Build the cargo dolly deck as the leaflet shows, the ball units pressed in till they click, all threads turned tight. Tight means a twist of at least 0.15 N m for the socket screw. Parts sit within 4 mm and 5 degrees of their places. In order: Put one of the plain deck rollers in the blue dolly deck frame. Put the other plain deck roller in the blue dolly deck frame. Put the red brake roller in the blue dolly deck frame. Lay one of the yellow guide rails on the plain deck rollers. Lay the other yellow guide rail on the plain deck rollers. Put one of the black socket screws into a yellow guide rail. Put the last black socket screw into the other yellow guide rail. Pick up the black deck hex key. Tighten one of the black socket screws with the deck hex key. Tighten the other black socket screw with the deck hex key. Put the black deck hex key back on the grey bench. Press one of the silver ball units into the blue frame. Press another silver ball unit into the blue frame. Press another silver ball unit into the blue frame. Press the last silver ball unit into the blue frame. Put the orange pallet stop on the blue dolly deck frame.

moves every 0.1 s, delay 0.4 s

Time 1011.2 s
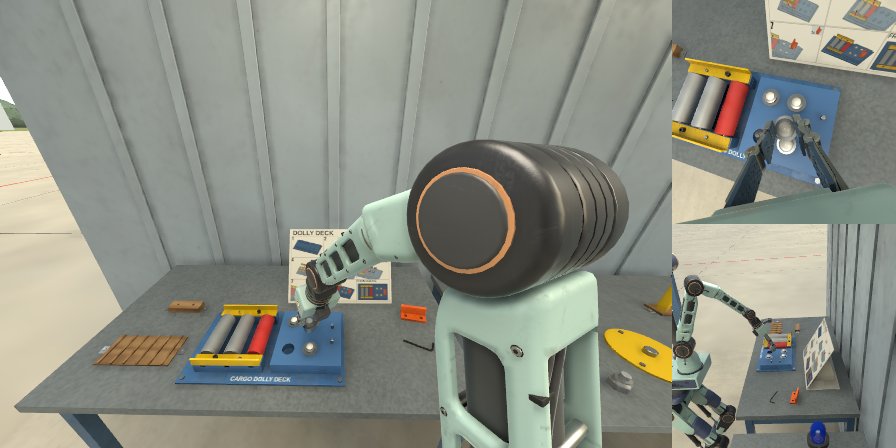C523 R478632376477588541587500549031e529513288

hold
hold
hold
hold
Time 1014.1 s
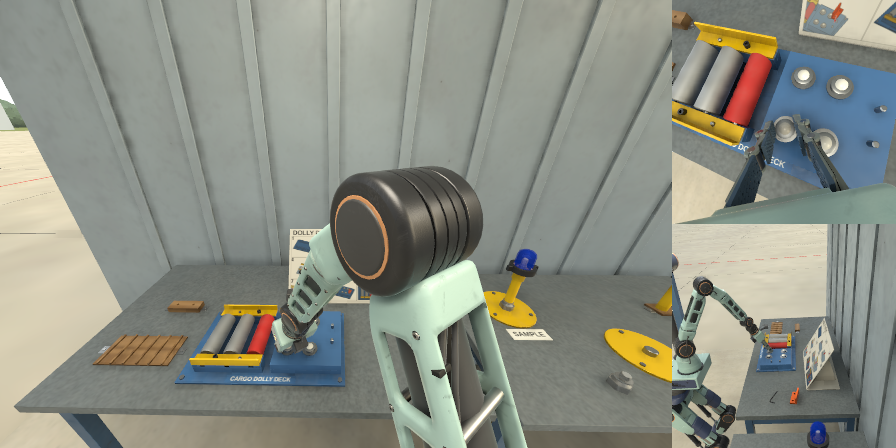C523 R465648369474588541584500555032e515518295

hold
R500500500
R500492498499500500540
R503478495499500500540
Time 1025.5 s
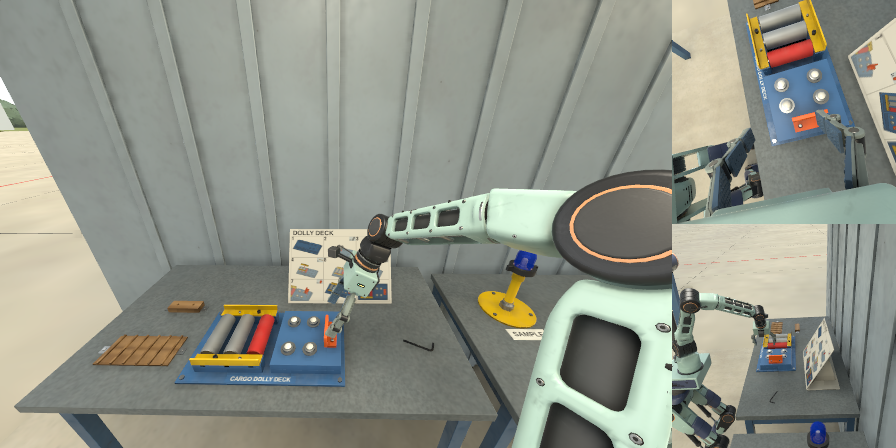C523 R499617368456590499500501600104e566521295

done
